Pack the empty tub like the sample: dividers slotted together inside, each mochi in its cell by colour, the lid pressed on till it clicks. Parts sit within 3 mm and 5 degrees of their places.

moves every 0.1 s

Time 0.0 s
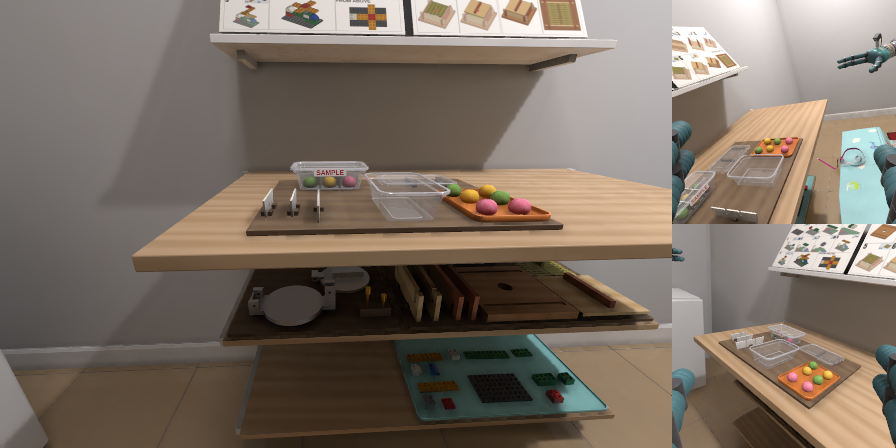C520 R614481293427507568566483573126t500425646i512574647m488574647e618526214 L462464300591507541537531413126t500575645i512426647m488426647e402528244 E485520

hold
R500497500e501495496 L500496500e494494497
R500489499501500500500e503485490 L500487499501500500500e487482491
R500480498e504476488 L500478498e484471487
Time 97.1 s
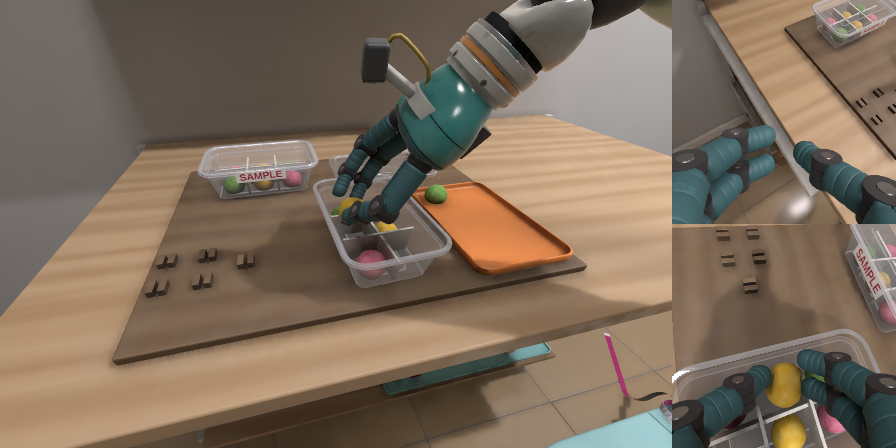C537 R505539315441580515498481598019t500482646i512517646m488519647e612495286 L408513292522575563593502465013t500515646i512486647m488486647e370442190 E486536

R500501500
hold
hold
R501501500
R501503501499499500500
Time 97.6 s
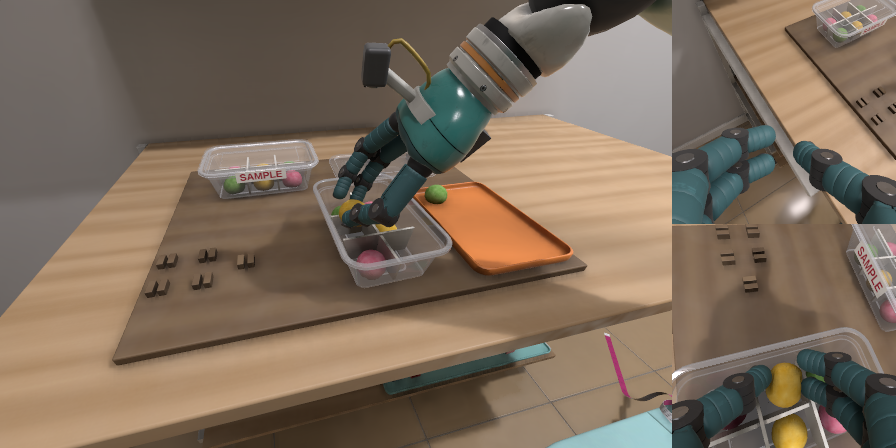C537 R505539315441580514498481598019t500482646i512517646m488519647e612495285 L408514292522575563593502465013t500515646i512486647m488486647e370442190 E486536

R502504501
R501504501
R501504500
hold
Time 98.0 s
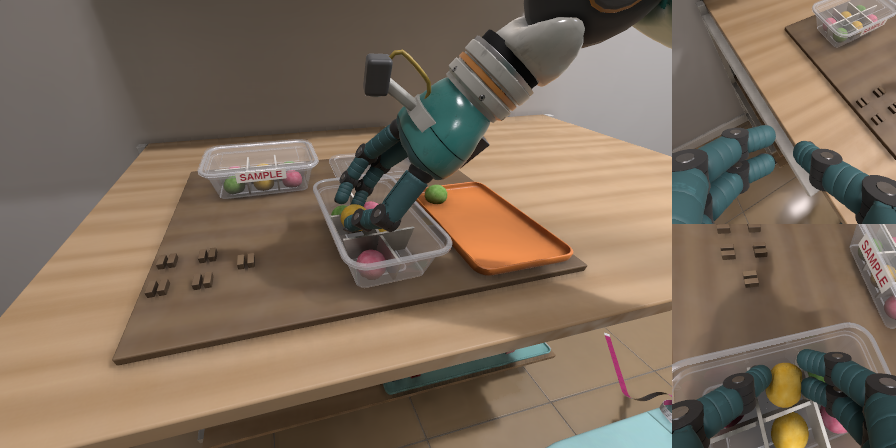C537 R506541315441580513497481598019t500482646i512517646m488519647e612496285 L408514292522575563593502465013t500515646i512486647m488486647e370442190 E486536

hold
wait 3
Rt500499499i500501500m500500499
Rt500496499i500504500m500502499
Rt500493500i500506500m500504500
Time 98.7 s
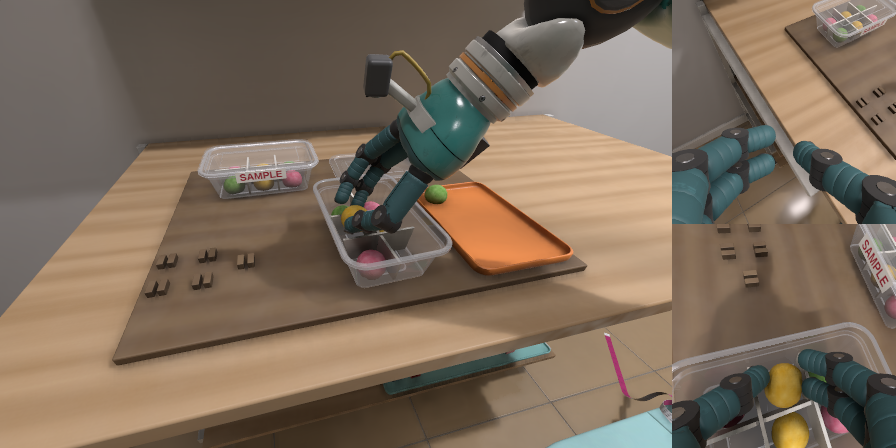C537 R506541315441580514497481598023t500480645i512519646m488521646e612496285 L408514292522575563593502465013t500515646i512486647m488486647e370442190 E486536

Rm500504500
Rt500496500
hold
hold
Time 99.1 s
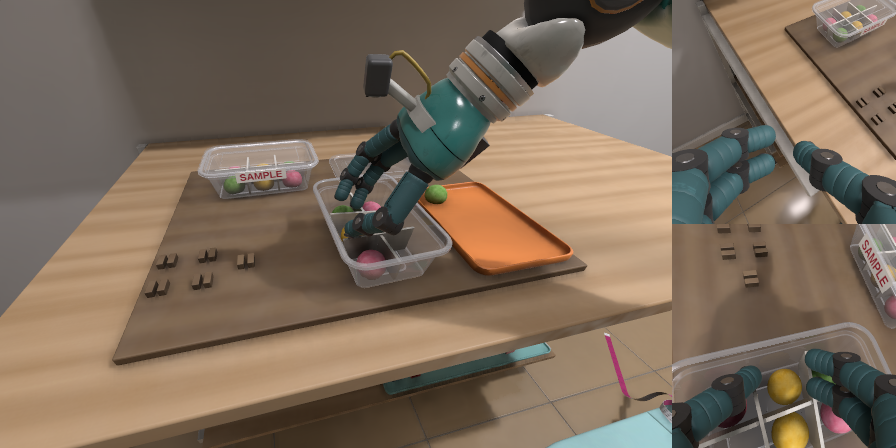C537 R506541315441580514497481598031t500475645i512523646m488524647e612496285 L408514292522575563593502465013t500515646i512486647m488486647e370442190 E486536

Rt500501500
Rt500501500
hold
R500499500
R500491500
R500482500500502499500t500495500i500505500m500504500
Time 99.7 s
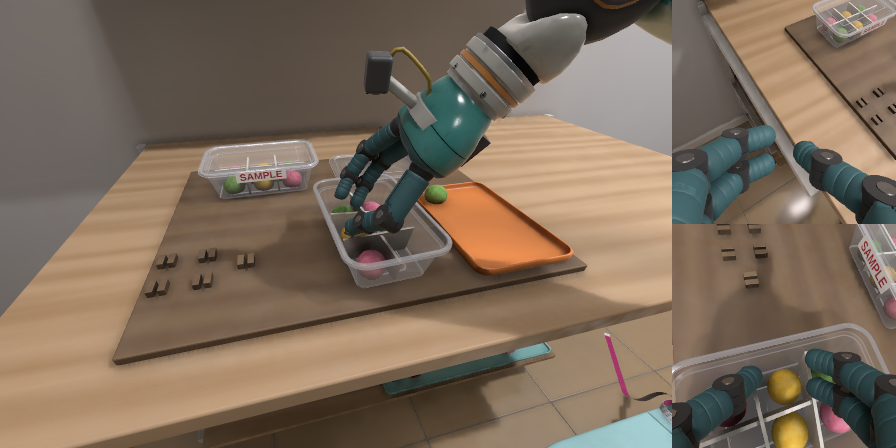C537 R506539315441580514497481598031t500476645i512523646m488524647e612495285 L408514292522575563593502465013t500515646i512486647m488486647e370442190 E486536

R501481501500505499500t500487500i500513500m500512500
R503485501500508500500t500479500i500521500m500520500
R505491501500513500500t500475500i500526500m500525500
R506497501500517500500t500473500i500528500m500528500
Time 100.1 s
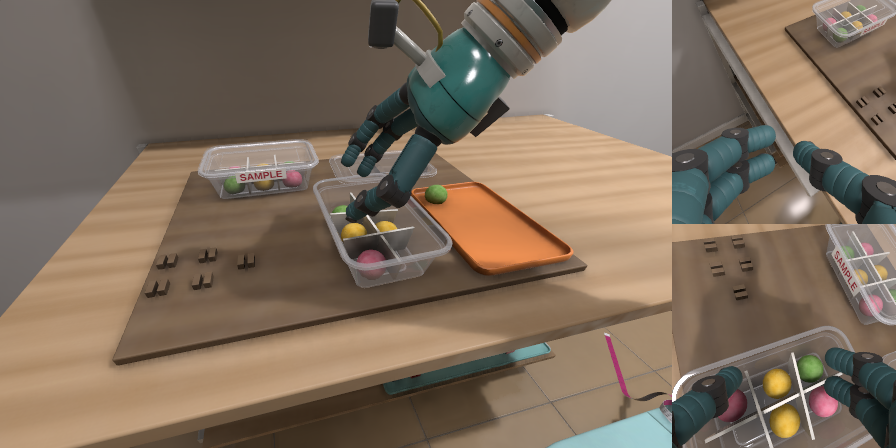C537 R507533316444580521510481598068t500457646i512542647m488541647e613493286 L408514292522575563593502465013t500515646i512486647m488486647e370442190 E486536

R505500501500518500500t500472500i500527500m500529500
R505500502500518500500t500482500m500521499
R505500502500517500500t500490500i500512499
R506500502500517500500t500494499i500505499
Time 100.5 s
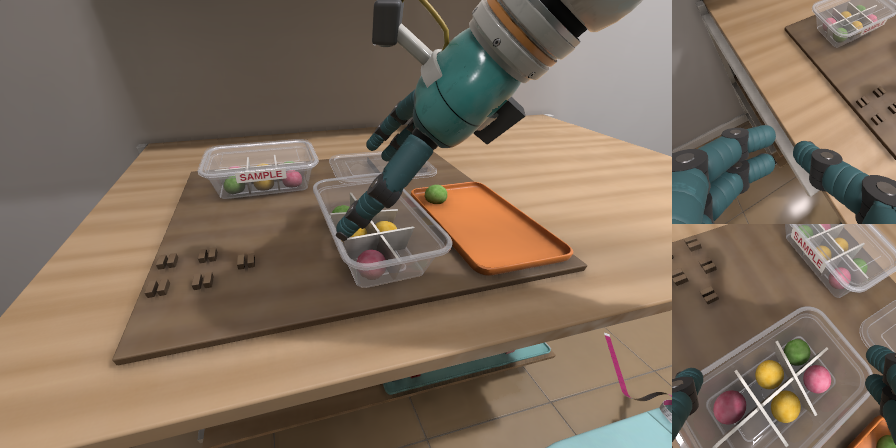C537 R510533317452580535536482592121t500431646i512568647m488569647e611497285 L408514292522575563593502465013t500515646i512486647m488486647e370442190 E486536

R506500502500517500500e493507502
R505500501500518500500t500499500e491508504
R505500502500518499500e488510504
R505500502500518499500t500501500e486511503
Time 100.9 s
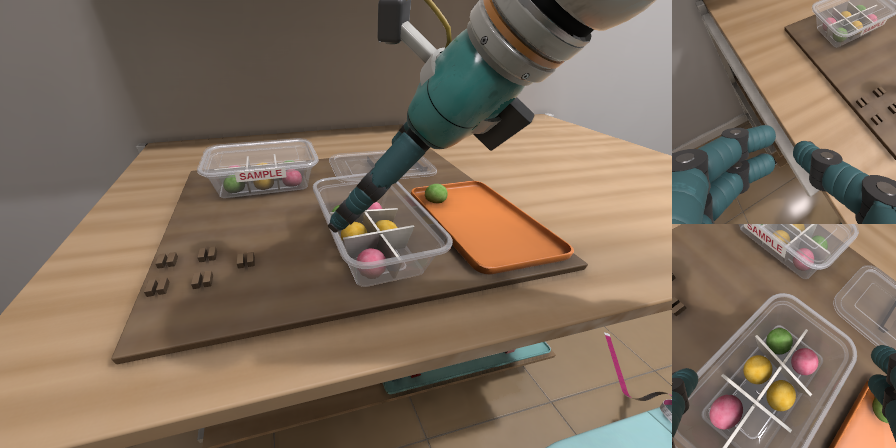C537 R513532318463581546559482579125t500428646i512570646m488570647e607500286 L408513292522575563593502465013t500515646i512486647m488486647e370442190 E486536

R505500502500518500500e485510503
R505501502500518500500
R505500502500517499500
R505500502500517499500
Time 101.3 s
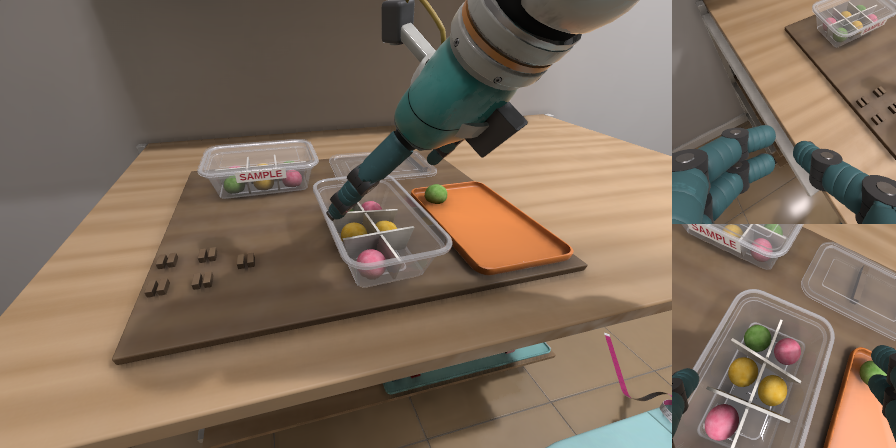C537 R515533319477581554578482560125t500428645i512571646m488570647e601505287 L408513292522575563593502465013t500515646i512486647m488486647e370442190 E486536

R505500502500517500500
R505500502500517500500
R506501503500518499500
R505503503500517499500e483506504
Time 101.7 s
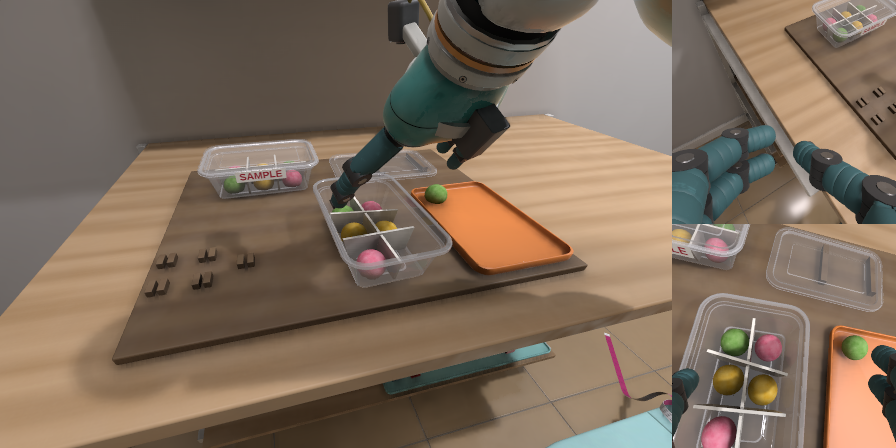C537 R518533320493581558591481537125t500428645i512571646m488570647e593510289 L408513292522575563593502465013t500515646i512486647m488486647e370442190 E486536

R503507502500512500500e489505501
R502512501500508500500e495506498
R502513500
R501510500
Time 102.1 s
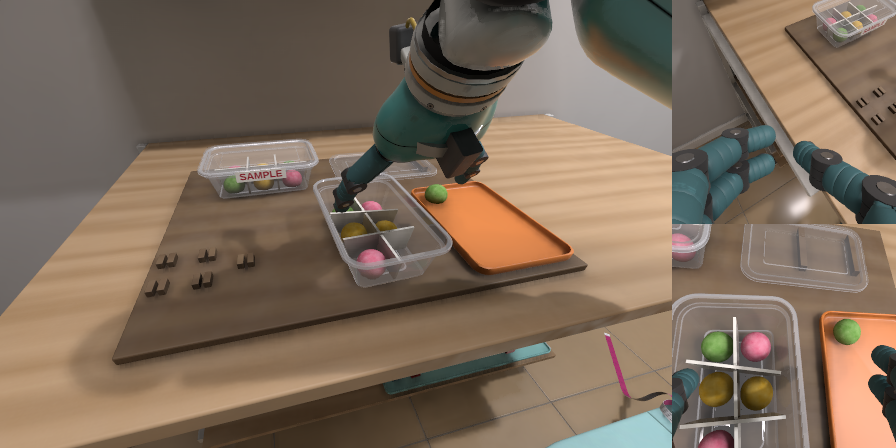C537 R519537321501581558595481524125t500428645i512571646m488570647e590512288 L408513292522575563593502465013t500515646i512486647m488486647e370442190 E486536

R500505500500500500500
R500502500
hold
hold
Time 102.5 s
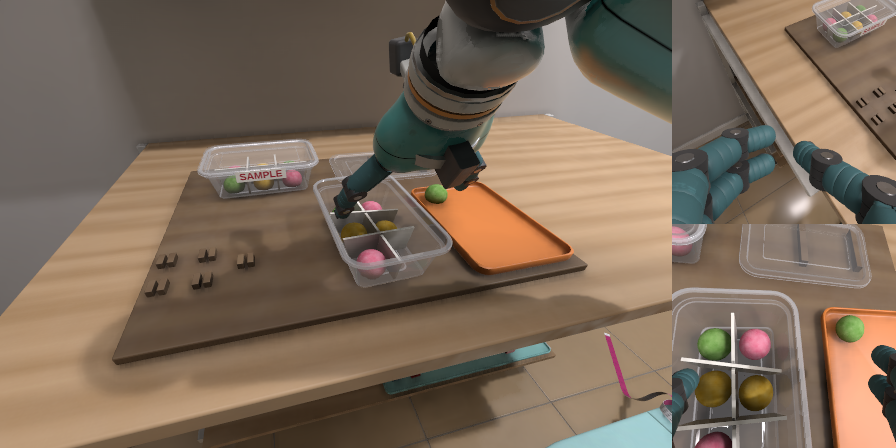C537 R519539321501581558595481524125t500428645i512571646m488570647e591512288 L408513292522575563593502465013t500515646i512486647m488486647e370442190 E486536

R500505501
R500510501
R500510501
R500508500
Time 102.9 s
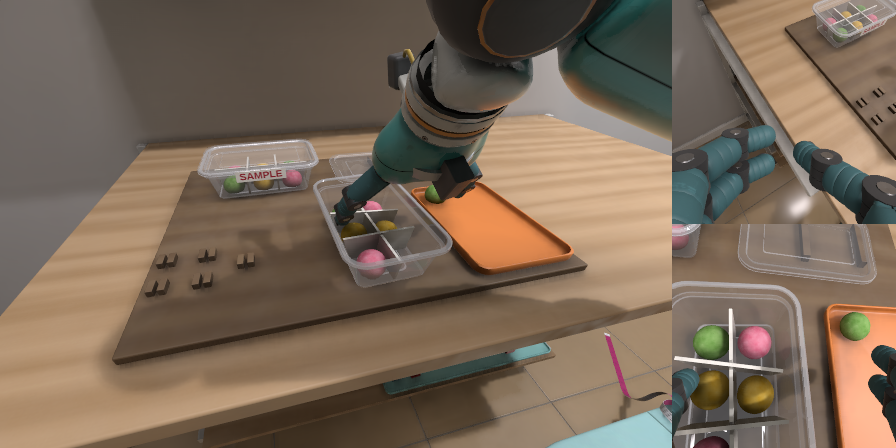C537 R519542321501581558595481524125t500428645i512571646m488570647e591514286 L408513292522575563593502465013t500515646i512486647m488486647e370442190 E486536

R501505499
R502501498
R502500496
R502500496
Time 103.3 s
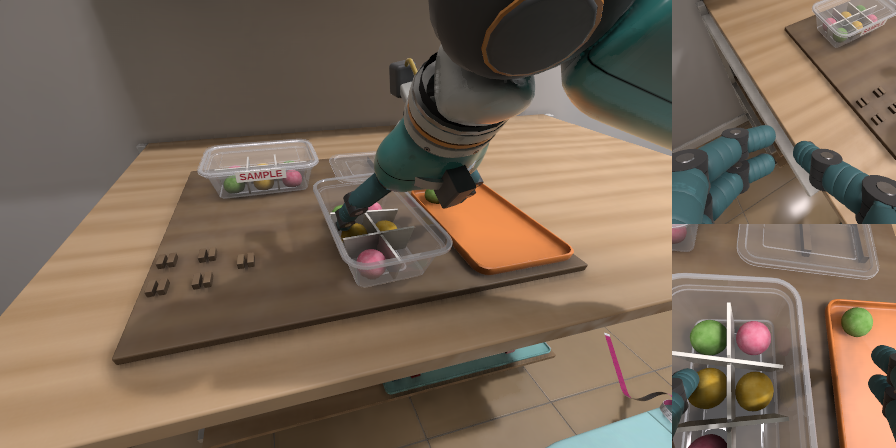C537 R520543320501581558595481524125t500428645i512571646m488570647e592514285 L408513292522575563593502465013t500515646i512486647m488486647e370442190 E486536

R501500497
R501499498
R500492499
R500485500
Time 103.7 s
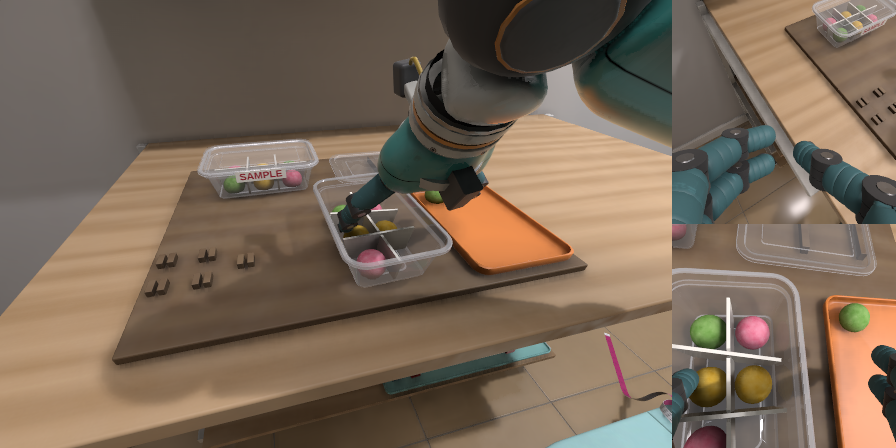C537 R520541319501581558595481524125t500428645i512571646m488570647e592514286 L408513292522575563593502465013t500515646i512486647m488486647e370442190 E486536

R499485500e497493507
R499488500
hold
R500498500
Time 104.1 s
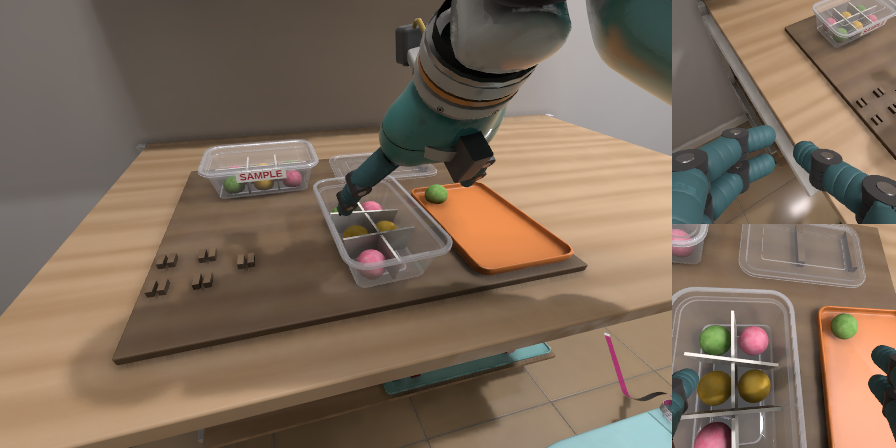C537 R520536319501581558595481524125t500428645i512571646m488570647e591512288 L408513292522575563593502465013t500515646i512486647m488486647e370442190 E486536

hold
R500500500
R501499500
R505495501
R511491504
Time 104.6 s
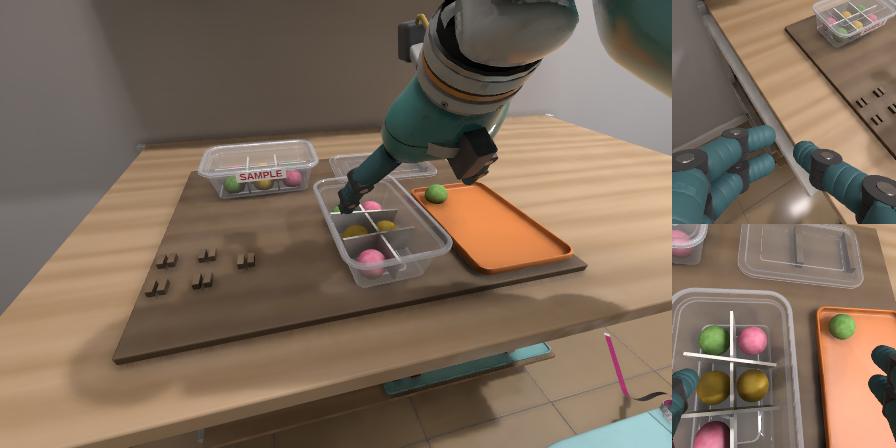C537 R521535319501581558595481525125t500428645i512571646m488570647e592512288 L408513292522575563593502465013t500515646i512486647m488486647e370442190 E486536

R521492507499501500500
R528497509
R527503509e530490489
R520508507500500501500e524493489
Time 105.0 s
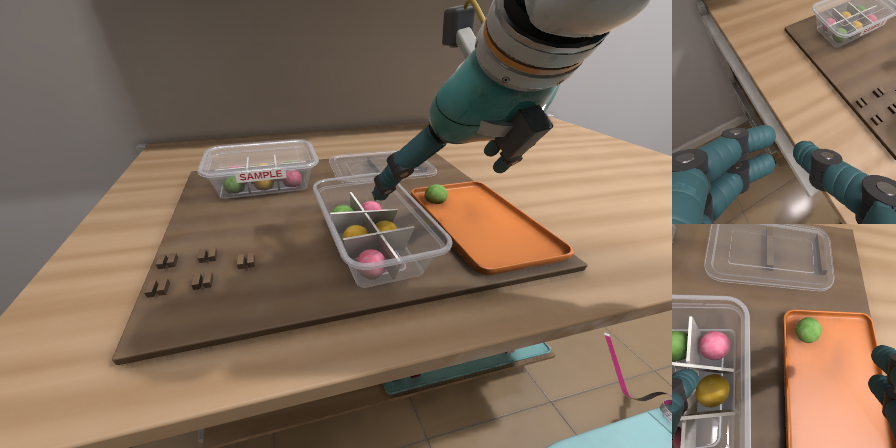C537 R532534323501582558595481524125t500428645i512571646m488570647e602508284 L408513292522575563593502465013t500515646i512486647m488486647e370442190 E486536

R510509503
R504509501
hold
hold
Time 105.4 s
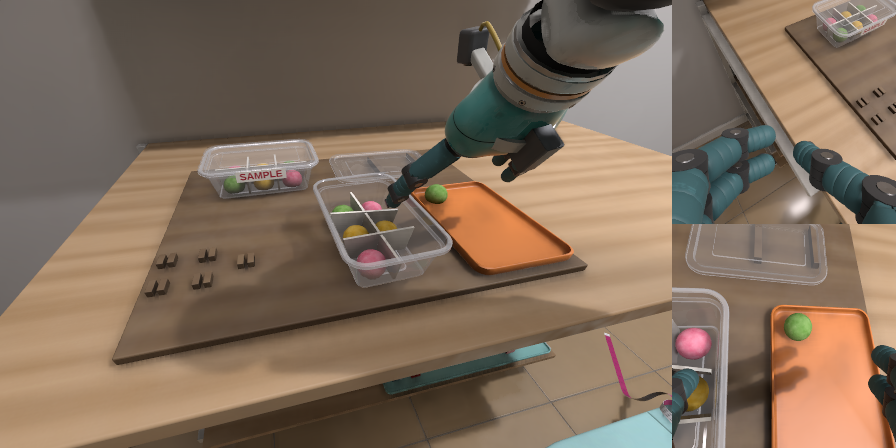C537 R534537324501582558595482524125t500428645i512571646m488570647e606508282 L408513292522575563593502465013t500515646i512486647m488486647e370442190 E486536

hold
R499506499
R499512500501499499500
R499511501
